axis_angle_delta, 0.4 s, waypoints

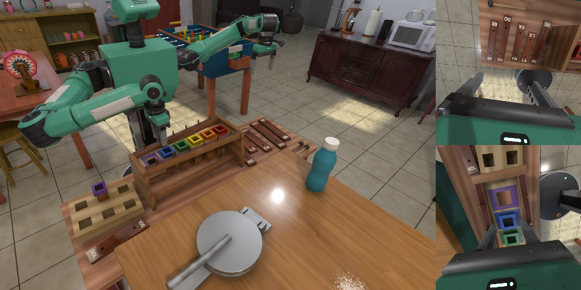R 525 -108 258, 0 0 -100, -100 -8 0, 55. L 410 491 379, 0 0 -100, 0 -100 0, 110. Base. Camera 1243 -332 800, -65 44 -62, 55 83 2

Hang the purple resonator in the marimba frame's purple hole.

right position: -1.9 -14.7 -4.0; rotation: 0.03 -0.01 -1.00 3.1; gripper: 6.1
left position: 0.0 -0.1 0.1; rotation: 0.99 0.14 -0.04 0.1
base: 0.0 0.0 0.0
